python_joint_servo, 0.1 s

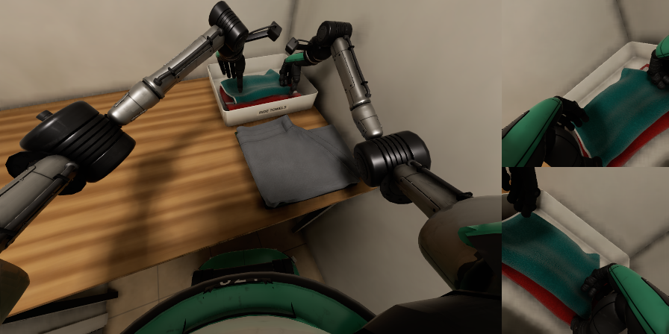R joints 62 18 -18 63 35 -75 -5, 705 -219 59, -3 7 -100, 97 25 -2, 43, tips 15 18 124, 21 77 125, 4 76 125, -13 77 122, -28 79 109. L joints 80 4 -61 63 28 -76 55, 685 -38 103, 7 -6 -100, -100 -6 -7, 57, tips 15 -11 125, 21 -83 125, 4 -83 126, -13 -83 122, -28 -86 110. Torso joints 202. Base. Head -7 49. Camera 151 -9 433, 51 -8 -86, -12 -99 2
right.servo_j([1.083, 0.310, -0.314, 1.099, 0.605, -1.308, -0.092])
right.gripper.move(0.043)
right.move_thumb(0.015, 0.018, 0.124)
right.move_index(0.021, 0.077, 0.125)
right.move_middle(0.004, 0.076, 0.125)
right.move_ring(-0.013, 0.077, 0.122)
right.move_little(-0.028, 0.079, 0.109)
left.servo_j([1.399, 0.068, -1.069, 1.101, 0.493, -1.325, 0.967])
left.gripper.move(0.057)
left.move_thumb(0.015, -0.011, 0.125)
left.move_index(0.021, -0.083, 0.125)
left.move_middle(0.004, -0.083, 0.126)
left.move_ring(-0.013, -0.083, 0.122)
left.move_little(-0.028, -0.086, 0.110)
torso.move(0.202)
base.move(0.000, 0.000, 0.000)
head.move(-0.119, 0.851)

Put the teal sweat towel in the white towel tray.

right.servo_j([1.078, 0.314, -0.311, 1.115, 0.603, -1.305, -0.088])
right.gripper.move(0.047)
right.move_thumb(0.015, 0.015, 0.124)
right.move_middle(0.004, 0.078, 0.125)
right.move_ring(-0.013, 0.079, 0.122)
right.move_little(-0.028, 0.081, 0.109)
left.move_index(0.021, -0.082, 0.125)
left.move_middle(0.004, -0.082, 0.126)
left.move_little(-0.028, -0.085, 0.110)
